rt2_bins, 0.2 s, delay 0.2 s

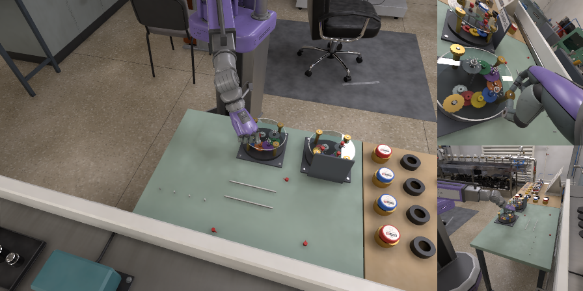R 520 428 73, 0 0 -100, 41 91 0, 0, tips 15 32 104, 19 62 105, 7 33 70, -8 29 64, -17 31 57. Base. Camera 1114 718 852, -52 -37 -77, -54 84 -4

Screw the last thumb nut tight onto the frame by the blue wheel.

0 127 127 128 129 128 109 255 128 128 128 128 128 128 128 128 128 128 128 128 128 128 128 128 128 128
